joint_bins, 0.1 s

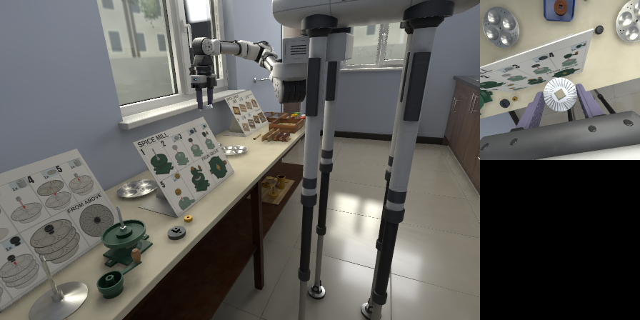R joints 55 110 -69 129 115 -91 -98, 575 96 338, 6 2 -100, -6 -100 -2, 55. Torso joints 672. Base. Camera -82 1015 515, 45 -82 -36, -88 -46 -6

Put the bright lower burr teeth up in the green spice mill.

112 126 127 124 125 127 128 105 128 128 128 128
